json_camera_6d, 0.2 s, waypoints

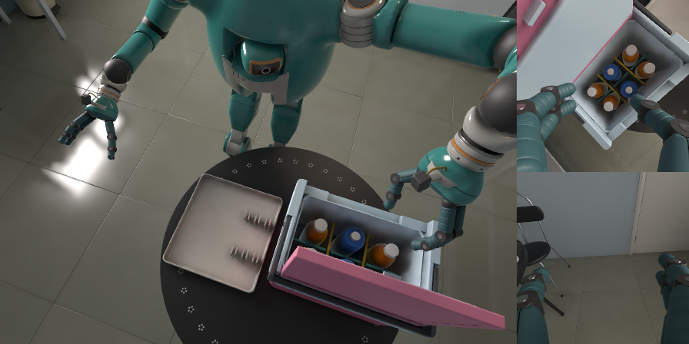R -483 -72 857, -31 95 -10, -95 -30 13, 126, tips 0 -75 146, 12 74 147, -12 74 147. L 253 84 514, -23 70 67, -37 -70 61, 65, tips 0 42 145, 12 -40 147, -12 -41 147. Base. Camera 1619, 3 -45 -89
{"right": {"position": [-0.483, -0.072, 0.857], "rotation": [-0.091, -0.136, -0.987, -0.947, -0.296, 0.128], "gripper": 0.126, "thumb": [0.000, -0.075, 0.146], "index": [0.012, 0.074, 0.147], "middle": [-0.012, 0.074, 0.147]}, "left": {"position": [0.253, 0.084, 0.514], "rotation": [-0.899, 0.111, -0.424, -0.373, -0.701, 0.607], "gripper": 0.065, "thumb": [0.000, 0.042, 0.145], "index": [0.012, -0.040, 0.147], "middle": [-0.012, -0.041, 0.147]}, "base": [0.000, 0.000, 0.000]}

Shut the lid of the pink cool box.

{"right": {"position": [-0.483, -0.072, 0.858], "rotation": [-0.091, -0.135, -0.987, -0.947, -0.296, 0.128], "gripper": 0.126, "thumb": [0.000, -0.075, 0.146], "index": [0.012, 0.074, 0.147], "middle": [-0.012, 0.074, 0.147]}, "left": {"position": [0.257, 0.085, 0.452], "rotation": [-0.952, -0.106, -0.289, -0.138, -0.692, 0.709], "gripper": 0.066, "thumb": [0.000, 0.042, 0.145], "index": [0.012, -0.041, 0.147], "middle": [-0.012, -0.040, 0.147]}, "base": [0.000, 0.000, 0.000]}
